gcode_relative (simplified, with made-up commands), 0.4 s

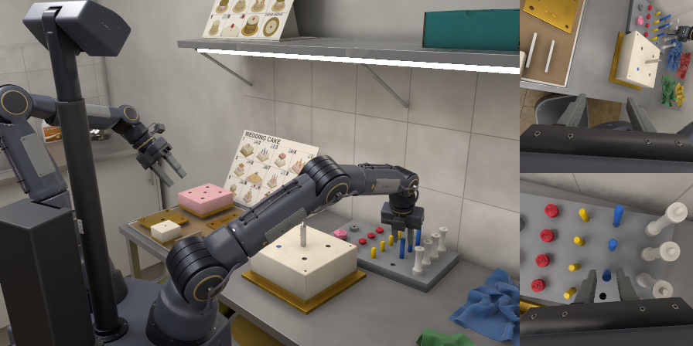R 653 -504 93, 34 0 -94, 1 -100 0, 30. L 383 110 285, 21 -57 -79, -15 -82 55, 64. Base. Camera -628 -757 749, 82 47 -33, 49 -87 -3

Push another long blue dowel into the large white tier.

T1 G91 G1 X0.0 Y0.0 Z0.0 A0.0 B0.0 C0.0 S0.4
